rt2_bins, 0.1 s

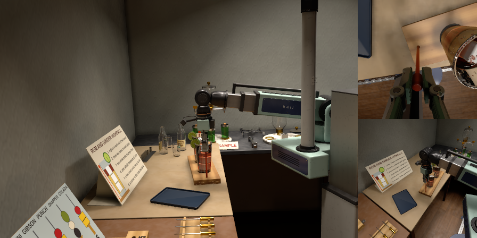R 231 501 165, -1 -1 -100, 88 -47 -1, 14. Base. Camera -1237 1023 614, 95 -26 -20, -28 -96 -6

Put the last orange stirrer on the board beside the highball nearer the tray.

0 128 128 128 128 128 128 223 128 128 128
